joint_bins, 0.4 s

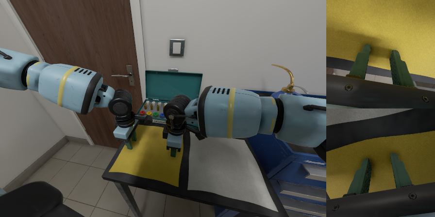R joints 135 -3 -108 81 -73 74 -19, 480 80 13, 0 0 -100, -99 -15 0, 33. L joints -19 136 37 119 107 -59 -25, 450 262 13, 0 0 -100, -99 -14 0, 33. Torso joints 355. Base. Head 20 36. Camera 213 30 413, 76 28 -58, 34 -94 0

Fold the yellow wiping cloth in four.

128 129 128 129 128 127 128 63 129 128 127 129 127 128 129 64 128 128 128 128 128 128
